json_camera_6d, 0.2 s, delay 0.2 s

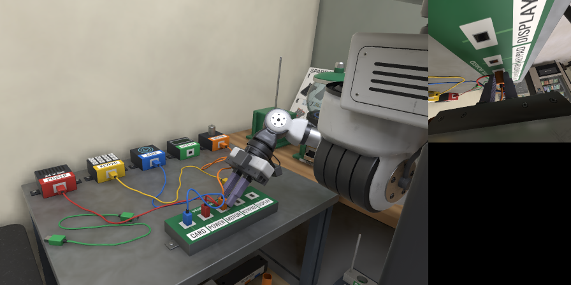R 30 134 718, -57 81 -16, 63 30 -72, 18. Base. Camera 1286, 3 -93 -36
{"arm": {"position": [0.030, 0.134, 0.718], "rotation": [0.532, 0.509, 0.676, 0.627, 0.300, -0.719], "gripper": 0.018}, "base": [0.000, 0.000, 0.000]}

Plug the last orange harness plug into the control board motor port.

{"arm": {"position": [0.032, 0.130, 0.718], "rotation": [0.533, 0.509, 0.676, 0.625, 0.303, -0.720], "gripper": 0.032}, "base": [0.000, 0.000, 0.000]}
